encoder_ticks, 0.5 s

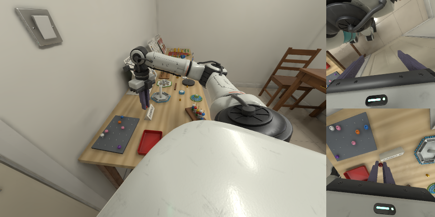R joints 71 73 -60 96 -94 102 26, 437 -443 109, 0 0 -100, -8 -100 0, 16. L joints 21 116 29 136 -35 101 -126, 195 285 290, 0 0 -100, 0 100 0, 128. Torso joints 288. Base. Head -60 39. Camera 113 -74 488, 39 -67 -64, -87 -50 0
2854,2875,1364,3140,974,3207,2346,16,2281,3372,2376,3600,1648,3196,617,128,288,0,0,2048,1367,2497

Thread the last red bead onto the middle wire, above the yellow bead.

2803,3138,1380,3266,1078,3151,2407,13,2282,3373,2376,3601,1648,3196,617,128,288,0,0,2048,1367,2497
